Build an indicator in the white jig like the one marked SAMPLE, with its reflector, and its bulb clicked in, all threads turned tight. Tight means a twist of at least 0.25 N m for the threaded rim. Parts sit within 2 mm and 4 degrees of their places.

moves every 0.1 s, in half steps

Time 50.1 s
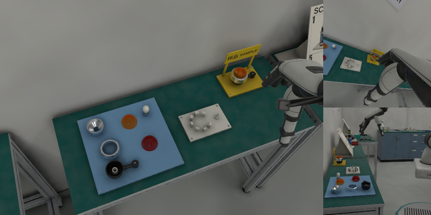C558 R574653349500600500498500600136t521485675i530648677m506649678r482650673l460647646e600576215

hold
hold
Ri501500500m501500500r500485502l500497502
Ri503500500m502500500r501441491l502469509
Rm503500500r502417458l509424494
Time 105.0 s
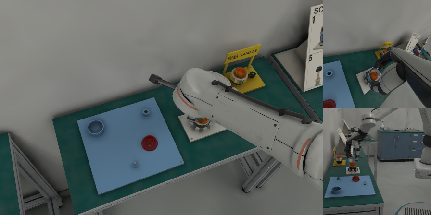C558 R535693373498600500557501582050t521531676i534603678m509601678r485561579l469560572e574584265

R529522508500516496500
R512514501
hold
R502498498500500498500
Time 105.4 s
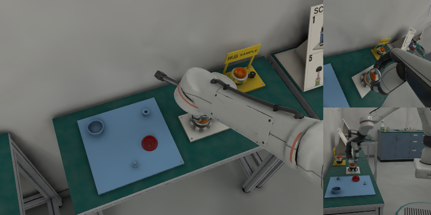C558 R539696375500600500563500578050t521531676i534603678m509601678r485561579l469560572e573586267

Rt503520496
R502498498
R502504498
R502514496
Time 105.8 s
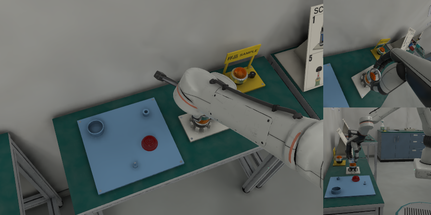C558 R539696375500600500563499578050t522531676i534603678m509601678r485561579l469560572e573586268

R502524496
R502524496
R502520498500486500500
R502510500500448500500
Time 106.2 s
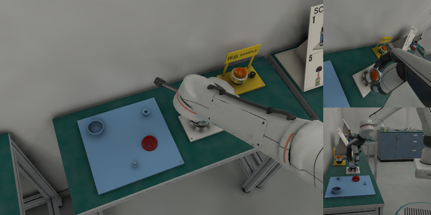C558 R539702375501600500559499580050t522531676i534603678m509601678r485561579l469560572e572587269

R504502500500422502500
R506498498500422502500
R504500500502430502500
R502500500502444502500
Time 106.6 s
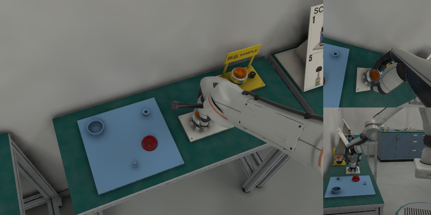C558 R539702375501600500507500600050t522531676i534603678m509601677r485561579l469560572e580582264

R504500500502456502500
R504500500502464504500
R504500500500470504500
R504500500500474502500
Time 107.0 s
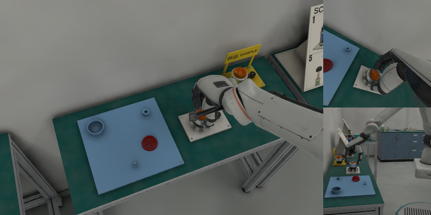C558 R539702375501600500481500598050t523531676i534603678m509601677r485561579l469560572e583582263

R504502500500476502500
R504502500500478502500
R502502500502478502500
R502502500500478502500
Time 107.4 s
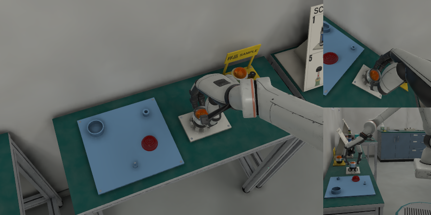C558 R539702375501600500461500592050t523531676i534603678m509601677r485561579l469560572e585582265

R502502498500478502500
R502502498500474502500
R502502500500468502500
R500502500500460502500t500520496
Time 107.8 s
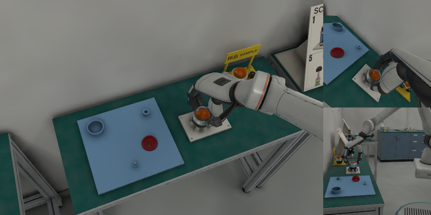C558 R539702375501600500447500585050t523531676i534603678m509600677r485561579l469560572e586583267

R500502500500454502500
R498504502500446502500
R500504502500436502500
R500504500498428504500
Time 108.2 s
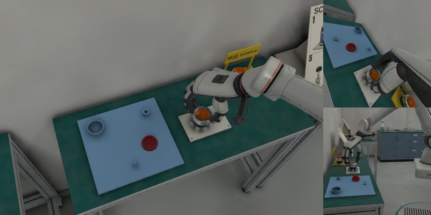C558 R539703376502600501415501553050t522531676i534603678m509601677r485561579l469560572e587586274

R500506502498418504500
R498502502498410502500
R498500500498406502500
R498502498498406502500
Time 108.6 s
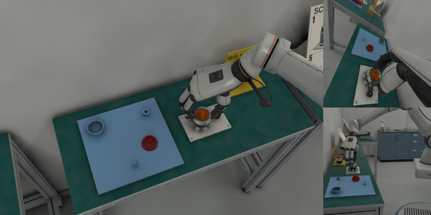C558 R538704376501600502400501490050t521531676i534603678m509601678r485561579l469560572e586598290

R500504498496406502500
R498504498496412500500
R498502498496442498500
R500500498496478498500
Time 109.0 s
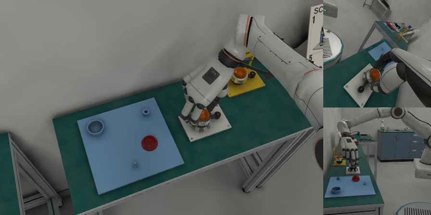C558 R538705376500600502423501436050t521531676i534603678m509601678r485561579l469560572e581613302

hold
hold
R502502498
R502506498498508500500t502519496i499490498
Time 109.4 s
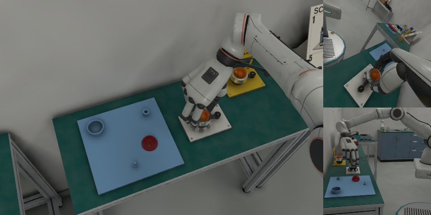C558 R538705376500600501425501434050t521531676i534603678m509601678r485561579l469560572e581614304

R504506498498538500500t502518497m499493498
R504502500500572500500t502516497i499491499
R504502498502590500500
R506502496502596502500m500494498
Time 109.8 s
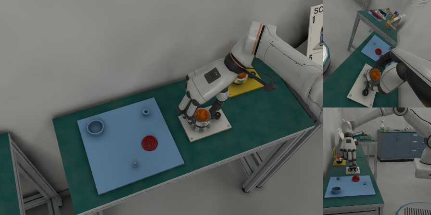C558 R538706376501600499404501473050t521531676i535603678m508601677r485561579l469560572e585604296

R504502496504596502500t502516497
R504502496504596500500
R504502494504592500500
R504502494504584500500
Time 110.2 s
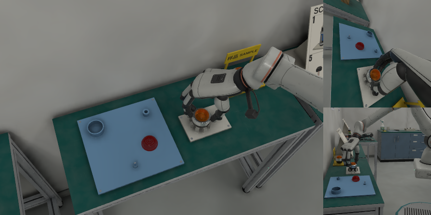C558 R539706376500600498410501543050t521530676i535603678m509601677r485561579l469560572e587590280

R504502494504572498500
R503502492504562498500
R502502494502550498500
R502504494502542498500
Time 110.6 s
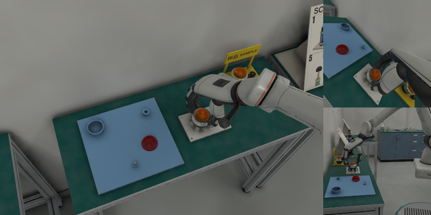C558 R539706376499600499440500580050t521531676i535603678m509601677r485561579l469560572e586584270

R502504494502534498500
R500502494502528498500
R500502496500524498500
R500502496500522498500
